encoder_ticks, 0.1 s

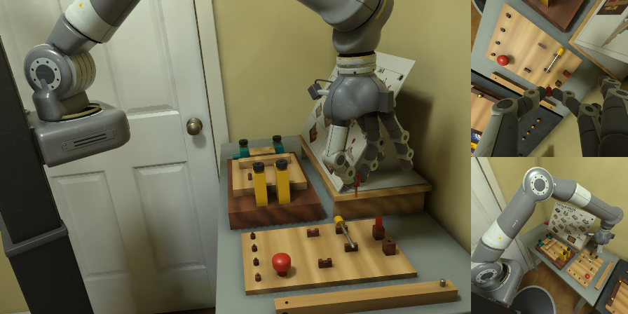R joints 42 46 -27 81 4 68 -88, 393 -552 177, 1 -1 -100, 100 -6 1, 8, tips 0 -18 175, 30 99 175, 0 13 178, -30 98 175. Torso joints 860. Base. Camera -100 -926 461, 51 78 -36, 81 -58 -11
2522,2572,1743,2968,2096,2818,1043,8,0,-18,175,30,99,175,0,13,178,-30,98,175,860,0,0,2048

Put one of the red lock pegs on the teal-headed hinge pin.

2486,2472,1735,3083,2065,2800,1024,0,0,-9,172,30,98,175,0,-1,171,-30,96,175,860,0,0,2048
